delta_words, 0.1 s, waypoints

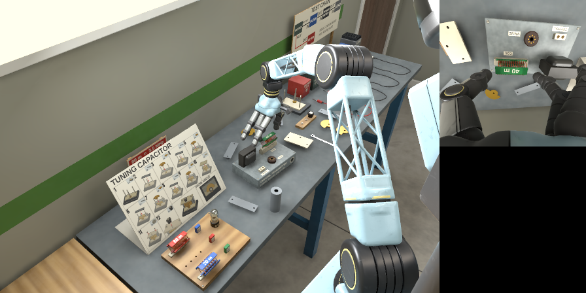R 180 942 1274, -2 100 -2, -72 -3 -69, 86, tips 0 -56 176, 30 123 158, 0 53 178, -30 124 157. Base. Camera 1095, -2 63 78, 100 3 0

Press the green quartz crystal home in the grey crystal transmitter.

R right 1 up 1 near 1 tipaway 0 close 2t500501500i500501499m500498500r500500499 B500500500
